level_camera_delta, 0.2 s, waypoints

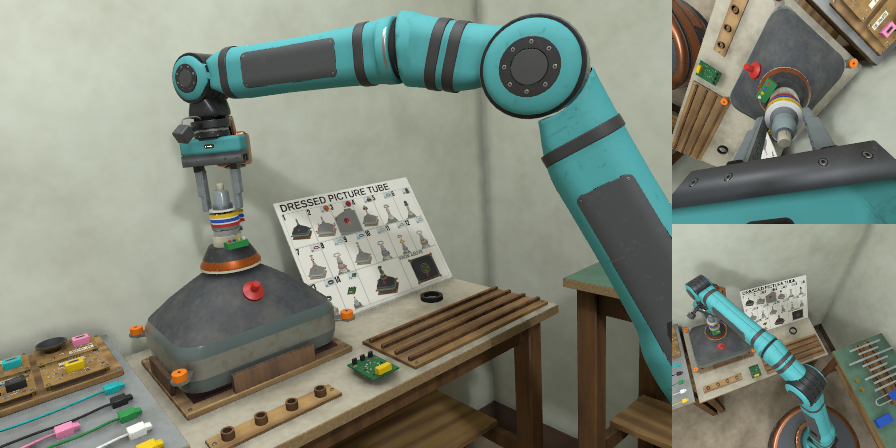R -224 128 926, 0 100 0, -99 0 11, 50. Camera 433, -2 20 98, 99 10 0

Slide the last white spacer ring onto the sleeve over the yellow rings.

R499503500500500500492
